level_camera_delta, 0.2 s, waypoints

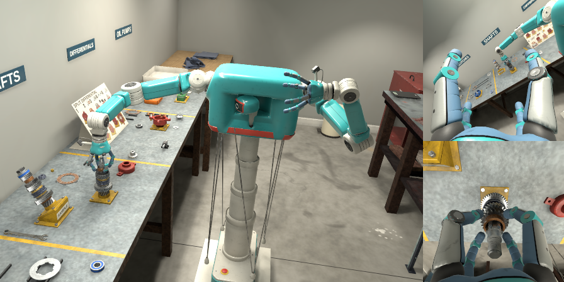R -422 800 1352, 0 100 -1, 79 1 62, 50, tips 0 -31 123, 31 0 123, 0 32 123, -31 0 123. L 297 391 1255, -98 14 13, 11 -12 99, 126, tips 0 73 123, 73 0 123, 0 -73 123, -73 0 123. Base. Camera 957, 3 43 90, 100 -6 0

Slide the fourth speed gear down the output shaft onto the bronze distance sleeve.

R500500501500500500499t500500500i500500500m500501500r500500500 L500500500 B500500500
